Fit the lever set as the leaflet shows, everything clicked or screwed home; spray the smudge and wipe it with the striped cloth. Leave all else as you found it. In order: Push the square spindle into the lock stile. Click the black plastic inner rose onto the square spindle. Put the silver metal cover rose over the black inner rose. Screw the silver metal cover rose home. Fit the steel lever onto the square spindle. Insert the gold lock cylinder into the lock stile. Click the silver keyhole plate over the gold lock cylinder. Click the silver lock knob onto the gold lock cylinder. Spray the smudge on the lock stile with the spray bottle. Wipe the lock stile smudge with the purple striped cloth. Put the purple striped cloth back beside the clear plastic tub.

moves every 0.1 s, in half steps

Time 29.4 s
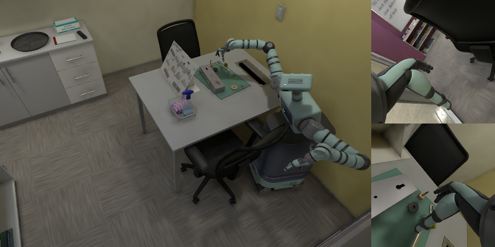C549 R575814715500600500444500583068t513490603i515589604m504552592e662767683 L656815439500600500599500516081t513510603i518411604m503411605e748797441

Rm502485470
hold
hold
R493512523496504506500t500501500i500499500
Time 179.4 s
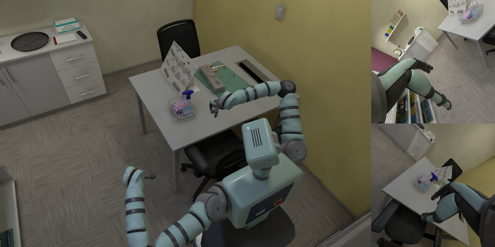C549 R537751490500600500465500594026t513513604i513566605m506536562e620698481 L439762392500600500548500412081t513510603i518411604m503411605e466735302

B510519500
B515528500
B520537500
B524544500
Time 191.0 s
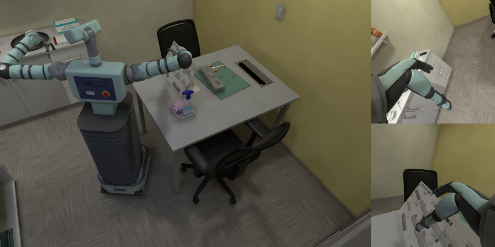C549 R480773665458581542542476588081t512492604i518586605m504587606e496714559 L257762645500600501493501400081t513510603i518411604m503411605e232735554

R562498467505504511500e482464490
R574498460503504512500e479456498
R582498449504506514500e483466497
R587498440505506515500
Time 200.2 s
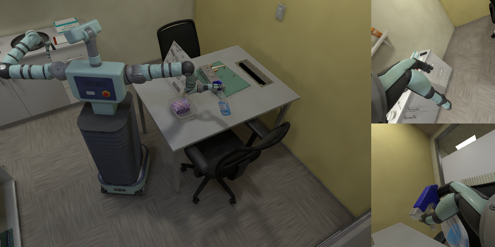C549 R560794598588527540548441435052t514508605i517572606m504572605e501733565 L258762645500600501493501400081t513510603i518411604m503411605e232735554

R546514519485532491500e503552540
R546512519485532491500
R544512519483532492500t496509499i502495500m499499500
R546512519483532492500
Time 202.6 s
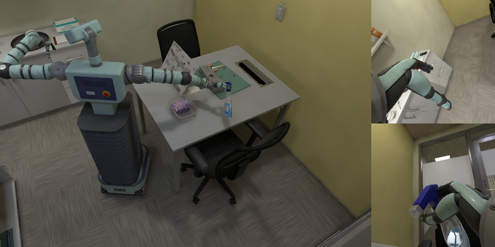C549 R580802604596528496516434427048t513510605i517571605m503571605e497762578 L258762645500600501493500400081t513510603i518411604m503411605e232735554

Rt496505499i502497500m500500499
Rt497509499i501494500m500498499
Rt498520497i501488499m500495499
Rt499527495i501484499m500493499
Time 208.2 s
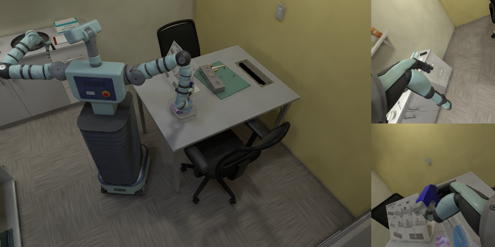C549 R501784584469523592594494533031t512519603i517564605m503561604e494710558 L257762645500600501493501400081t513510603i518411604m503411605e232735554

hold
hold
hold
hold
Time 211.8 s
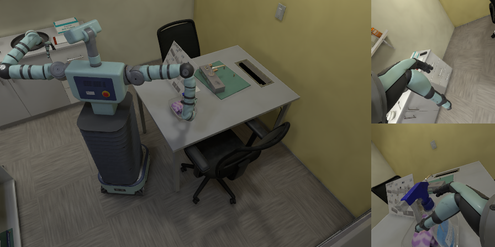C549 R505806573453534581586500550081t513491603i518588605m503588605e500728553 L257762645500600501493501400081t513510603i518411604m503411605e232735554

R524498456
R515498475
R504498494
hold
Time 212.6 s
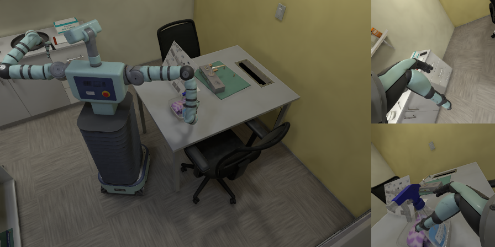C549 R508806568453534581587500550081t513491604i518588605m503588605e500730551 L257762645500600501493501400081t513510603i518411604m503411605e232735554

hold
hold
hold
R532488498494494496500t500498500i500501500m500502500
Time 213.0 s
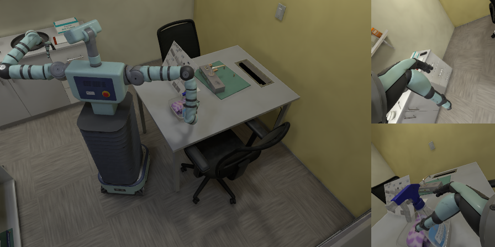C549 R509806568453535581586500551081t513491604i518588605m503588605e500730551 L257762645500600501493501400081t513510603i518411604m503411605e232735554

R565480499487486495500
R585474508481482493500
R595466520479480488500
R592460537478478486500
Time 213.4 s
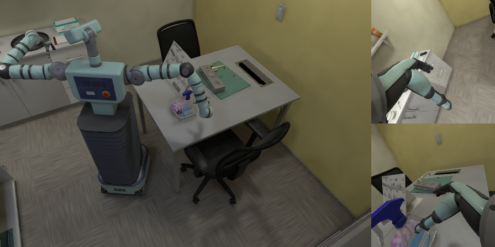C549 R526802569445547569579502561081t512489603i518588605m503590605e500726553 L257762645500600501493501400081t513510603i518411604m503411605e232735554

R583456552475480485500
R567454570474484481500
R550454585473486479500
R528458595472490478500
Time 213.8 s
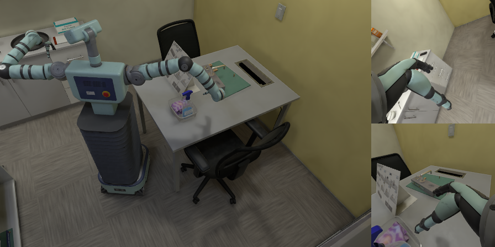C549 R542792586444568547569506572081t513489603i518588605m503590605e498718557 L258762645500600501493501400081t513510603i518411604m503411605e232735554

R509464597471494476500
R489476595472498473500
R471488590472500473500
R456500577473502475500
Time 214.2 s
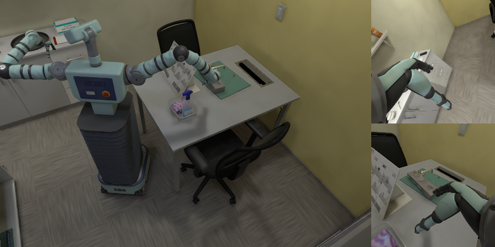C549 R538789606458586530569509571081t513489603i518588605m503590605e491704562 L257762645500600501493500400081t513510603i518411604m503411605e232735555

R445512567475506474500
R437526555474508472500
R432534540475508474500
R439536521479508479500
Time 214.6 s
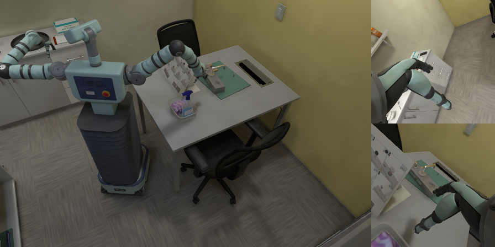C549 R525796617478596515575507565081t513489603i518588605m503590605e486696563 L257762645500600500493500400081t513510603i518411604m503411605e232735555

R446538507481508482500e525538434
R449538504484506483500e525544458
R443546500483508481500
R429560495481510478500
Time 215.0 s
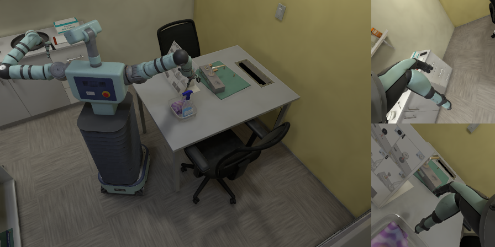C549 R512807617491600503580505559081t513489603i518588605m503590605e491705553 L257761645500600501493501400081t513510603i518411604m503411605e232735555

R424568488480510476500
R427570480481512478500
R432568472482512480500
R437566467482510480500
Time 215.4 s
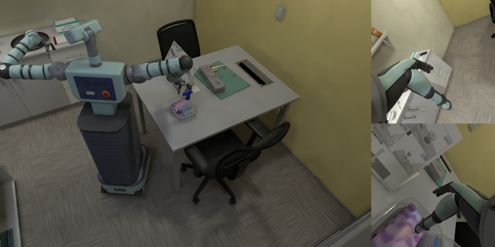C549 R498821613505599491585500553081t513489603i518588605m503590605e499721562 L257762645500600500493500400081t513510603i518411604m503411605e232735555

R447558469485508482500
R460544474488506488500
R471532480491506491500
R480522485495504494500
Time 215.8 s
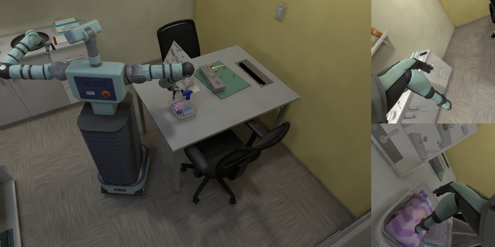C549 R488833607515597481588496548081t513489603i518588605m503590605e501738570 L257762645500600501493500400081t513510603i518411604m503411605e232735555

R490512492497502497500
hold
R501498497
hold
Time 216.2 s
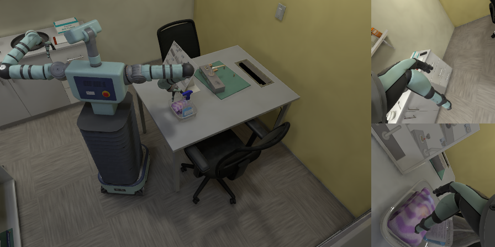C549 R487834606516597480588496547081t513489603i518588605m503590605e501741571 L257762645500600501493500400081t513510603i518411604m503411605e232735555

hold
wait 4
R501498497
hold
hold
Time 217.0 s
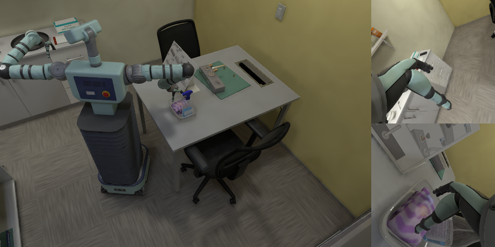C549 R487834606516597480588496548081t513489603i518588605m503590605e501740570 L257762645500600501493500400081t513510603i518411604m503411605e232735555

R505524496
R508552490498500501500
R509556487
R510548489
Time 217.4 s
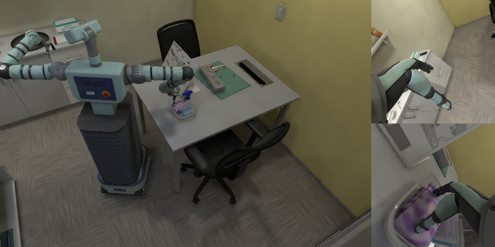C549 R489843604515596479588497548081t513489603i518588605m503590605e501747571 L257762645500600500493500400081t513510603i518411604m503411605e232735555

R507538490
R504524494t500507501i500497500m500497500
R502514495t500513501i500492500m500491500
Rt500516501i500489500m500488500
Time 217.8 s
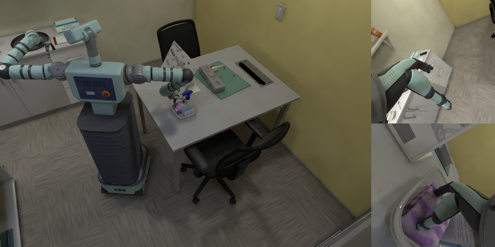C549 R490849603516596479588496548076t512497604i517584606m503586605e501752571 L257762645500600501493501400081t513510603i518411604m503411605e232735555

Rt500514500i500490500m500487500
Rt500506500i500495500m500494500
Rt500507500i500493500m500495500
Rt500508500m500495500
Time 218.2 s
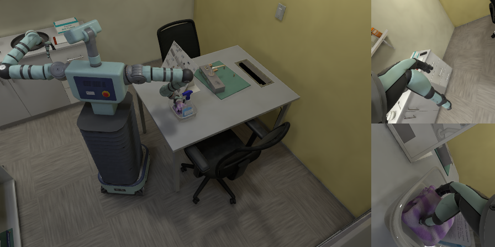C549 R490849603516596479588496548061t512505604i517578605m503578605e501752571 L257762645500600501493500400081t513510603i518411604m503411605e232735555

hold
Ri501493500m500495500
Ri501492500m500495500
Rt501505500
Rt501500500i500493501m500495500
Ri500498501m500495500
hold
Rt501501500i500499500m500495500
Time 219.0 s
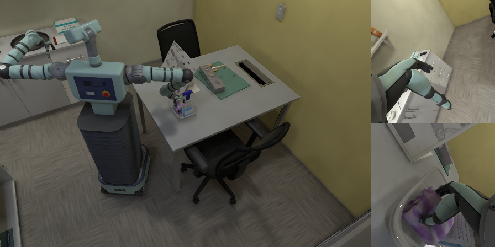C549 R490849603516596479588496548054t512505604i517573605m503572605e501752571 L257762645500600501493500400081t513510603i518411604m503411605e232735555

hold
Ri501500500m500495500
Rm500495500
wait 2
Rt500503500i500498500m500499499
Rt500511500i500493500m500497499
Rt501519499i500488500m500494499
Rt502523497i500485499m500492499
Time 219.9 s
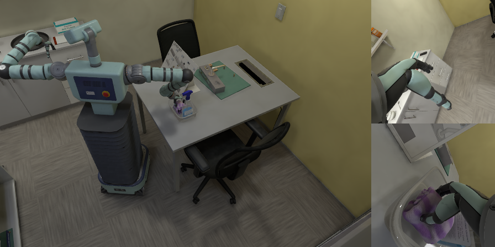C549 R490849603516596479588496548049t512509604i517571605m503571605e501752571 L257762645500600501493500400081t513510603i518411604m503411605e232735555

Rt502521497i500486499m500491499
Rt502519496i500486498m500490498
Rt502518496i500486498m500490498
Rt502518496i500485498m500490498
hold
Rt503518496m500490499
R500498500t503519496i500486498
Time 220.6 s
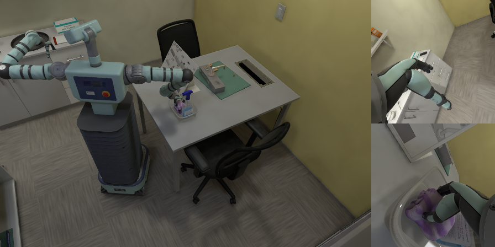C549 R490849603516596479588496548037t511516604i518566605m503566605e501752571 L257762645500600501493500400081t513510603i518411604m503411605e232735555

R501474502e502476504
R500446504m501490498
R499422507t503520495i499486497
R504406509
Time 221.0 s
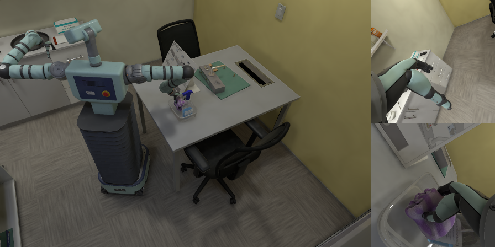C549 R490839604515597479588497548036t512516604i518564605m504565606e501743570 L257762645500600500493500400081t513510603i518411604m503411605e232735554

R524410520501500502500
R546424529501500506500
R568444537500498509500
R583460541499498512500m500490497
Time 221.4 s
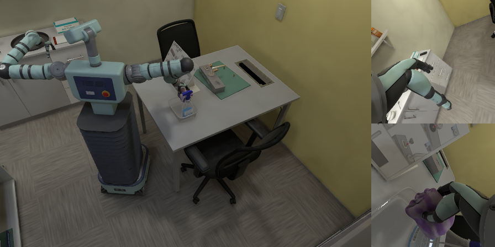C549 R499823610511597479588500548035t512516604i517564605m504564605e500725565 L257762645500600501493501400081t513510603i518411604m503411605e232735554

R588468543501498511500t502521495i500486497
R590472543501498511500m500491498
R593478539502498510500
R593482535504498509500m500491498
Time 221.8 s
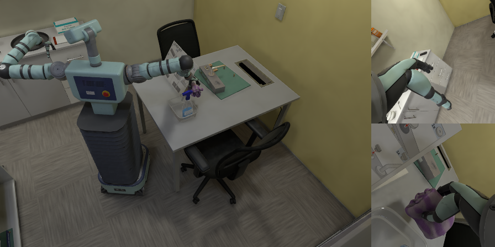C549 R516818619504598479587507549035t512516604i518563605m504563605e499721563 L257762645500600501493500400081t513510603i518411604m503411605e232735554

R594486532504496509500t502522495
R597490529504496509500
R597498520506496508500
R597508511510496507500m500491498
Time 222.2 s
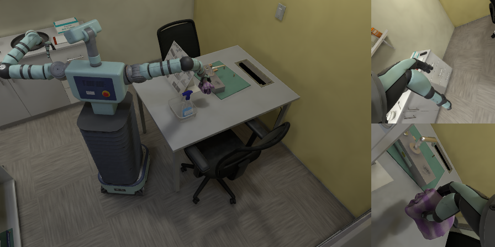C549 R540816627496598483585513552035t513516605i518563605m504563605e500726566 L257762645500600501493501400081t513510603i518411604m503411605e232735554

R593514502516496501500
R588518495521496497500
R582520491526498495500
R572522489529498491500
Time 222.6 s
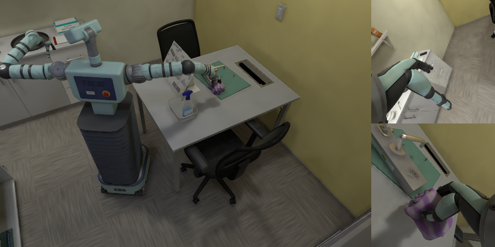C549 R558819628496600496583506555035t514516605i517563605m504563605e501735569 L258762645500600501493500400081t513510603i518411604m503411605e232735554

R558520487525498488500
R545516488519498489500
R526510490513500494500i500486497
R507504492505500498500
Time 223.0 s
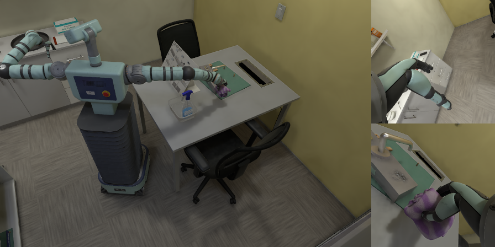C549 R571823626502599513583491555034t514517604i517563605m504563606e501745568 L258762645500600501493500400081t513510603i518411604m503411605e232735554

hold
hold
hold
hold
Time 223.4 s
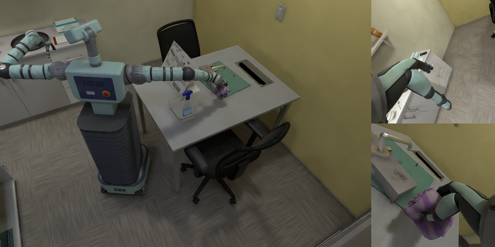C549 R571823626502599513583491555034t514517604i518563605m504563606e502745567 L257762645500600500493500400081t513510603i518411604m503411605e232735554

R499496498501500497500
R497496499
hold
hold
hold
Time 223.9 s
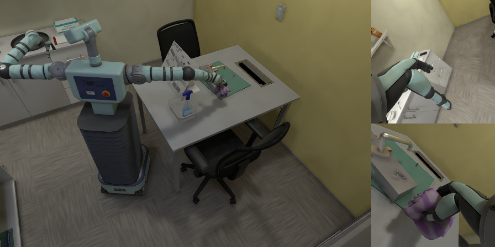C549 R571823626503599514583490555034t514517604i518563605m504563606e502744568 L258762645500600500493500400081t513510603i518411604m503411605e232735554

B501498504
B506491517
B511483533
B513479540
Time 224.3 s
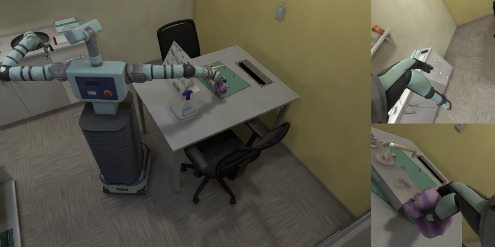C549 R569822638503599514580489560034t515517604i518563605m504563606e505744577 L255762640500600501499501400081t513510603i518411604m503411605e236735549

B511481533
B507489518
hold
hold
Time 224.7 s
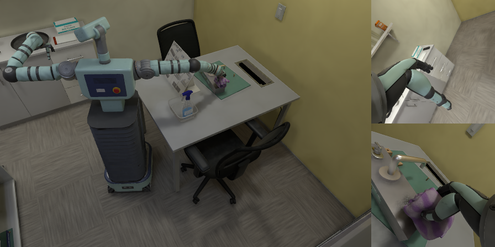C549 R572825656501599513576491565034t516517605i517563605m503563606e509744589 L260761639499600500505500400081t513510603i518411604m503411605e242735544

hold
hold
hold
hold
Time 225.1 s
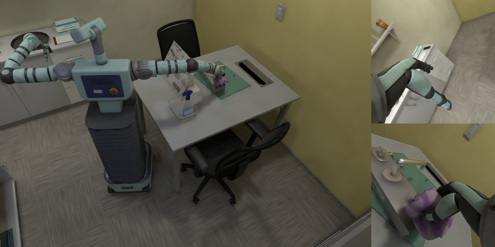C549 R570822654502599514576490564034t516517605i517563605m503563606e508744589 L256762637500600501505501400081t513510603i518411604m503411605e242735544

R503502501500498500500
hold
hold
hold
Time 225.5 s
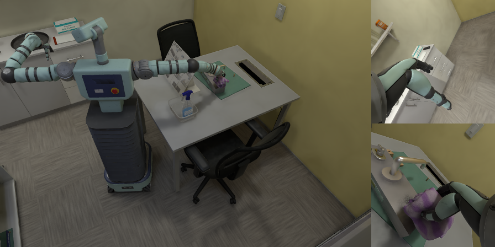C549 R570823654501599514575490565034t516517605i517563605m503563606e509744589 L257762637499600500505500400081t513510603i518411604m503411605e242735544

hold
hold
hold
hold
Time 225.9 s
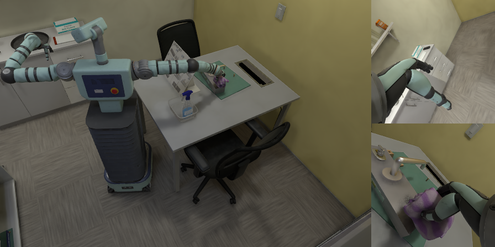C549 R570823654501599514575490565034t516517605i517563605m503563606e508744589 L257762637500600500505500400081t513510603i518411604m503411605e242735544

R499496498
hold
hold
hold
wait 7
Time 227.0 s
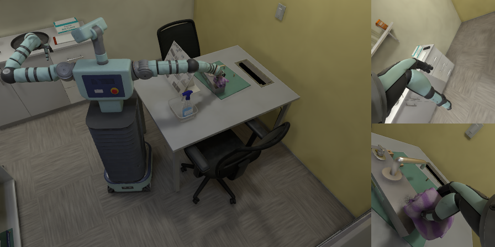C549 R570823654501599514575490565034t516517605i517563605m503563606e508745589 L257762637500600500505500400081t513510603i518411604m503411605e242735544

R498520501
R500542504
R500542504
R500530504
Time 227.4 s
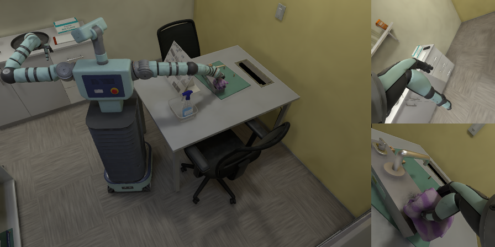C549 R570829655501599514575490565034t516517605i517563605m503563606e508752590 L257762637500600500505500400081t513510603i518411604m503411605e242735544

R500516515
R500506529
R490504546
R480504557
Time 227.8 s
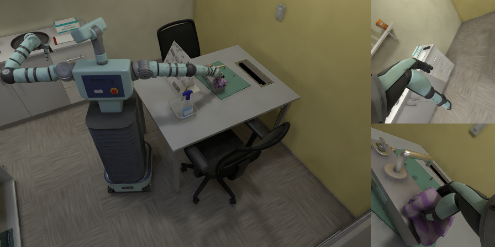C549 R570832661501599514576490565034t516517605i517563605m503562605e505758596 L257762637500600501505501400081t513510603i518411604m503411605e242735544

R474504549
R474502529
R480502500
R492502473
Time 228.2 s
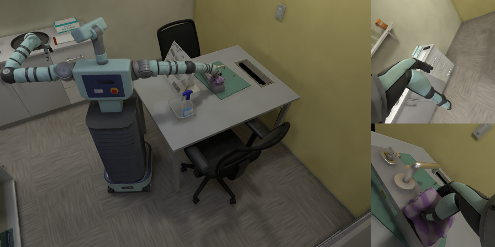C549 R565832668502599514575489565034t516517605i517563605m503562605e505755599 L257762637500600500505500400081t513510603i518411604m503411605e242735544

R506502451
R518502439
R525502449
R525502469
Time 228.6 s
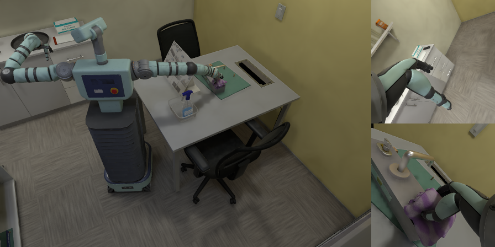C549 R569832657502599514575489565034t516517605i517563605m504562605e507754592 L257762637500600501505501400081t513510603i518411604m503411605e242735544

R516502497
R504502524
R490502546
R478502558
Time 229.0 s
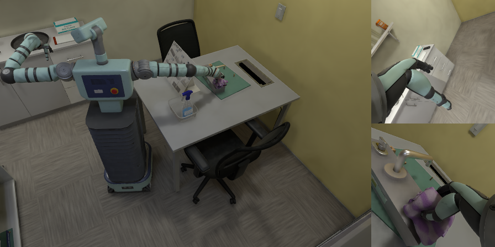C549 R570832661501599514575490565034t516517605i517563605m503562605e505758595 L257762637500600501505501400081t513510603i518411604m503411605e242735544

R473502547
R474502529
R480502500
R492502473
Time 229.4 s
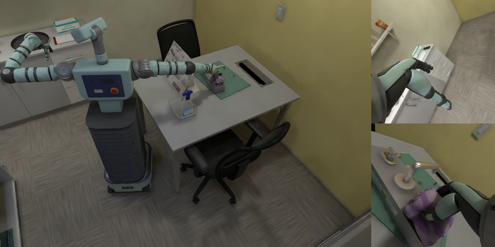C549 R566832668502599514575490565034t516517605i517563605m503562605e505756599 L257762637500600500505500400081t513510603i518411604m503411605e242735544

R506502451
R519502441
R525502449
R525502469
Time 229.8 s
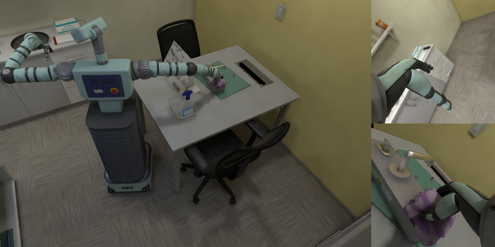C549 R569832657502599514575489565034t516517605i517563605m504562605e507754591 L257762637500600500505501400081t513510603i518411604m503411605e242735544

R514502498
R504502524
R490502546
R480502557
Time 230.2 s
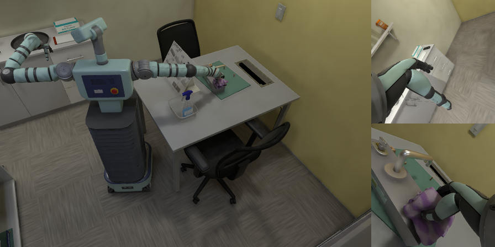C549 R570832661501599514576490565034t516517605i517563605m503562605e505758595 L257762637500600501505501400081t513510603i518411604m503411605e242735544

R473502547e491494537
R472502530
R482502499
R494502472
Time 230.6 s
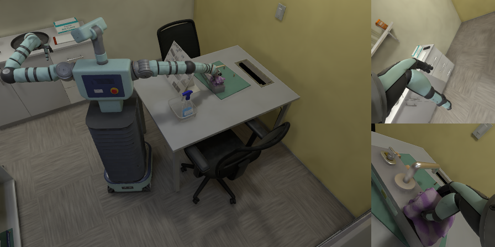C549 R565832668502599514575489565034t516517605i517563605m504563605e505755599 L257762637500600500505500400081t513510603i518411604m503411605e242735544

R506502451
R519502441
R523500450
R525498462
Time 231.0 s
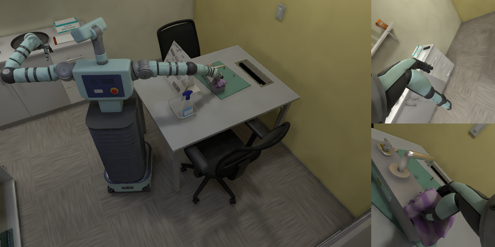C549 R568832657502599514575489565034t516517605i517563605m504562605e507753592 L257762637500600500505501400081t513510603i518411604m503411605e242735544

R516478468
R505458467
R493450457
R485454448
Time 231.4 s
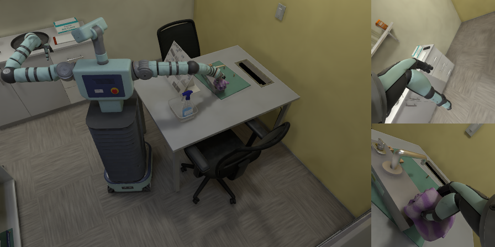C549 R570826649502599514575490565034t516517605i517563605m504563605e509744585 L257762638499600500505500400081t513510603i518411604m503411605e242735544

R482464451
R485476463
R492486482
hold
